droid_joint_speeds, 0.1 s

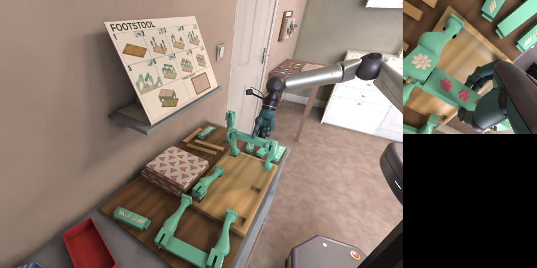R joints 62 76 74 85 133 -65 -69, 582 -58 187, 17 89 -43, -10 -42 -90, 33, tips 15 23 124, 23 70 125, 6 70 125, -10 43 56, -22 42 51. Torso joints 741. Base. Camera 544 661 659, 30 -78 -55, -93 -36 1

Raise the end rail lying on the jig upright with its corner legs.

[0.05, 0.06, 0.03, -0.01, 0.03, 0.02, -0.08, 0.81, 0.000, 0.000, 0.000, 0.000, 0.000, 0.000, 0.000, 0.000, 0.000, 0.000, 0.000, 0.000, 0.000, 0.000, 0.000, 0.000, 0.000, 0.000, 0.00]
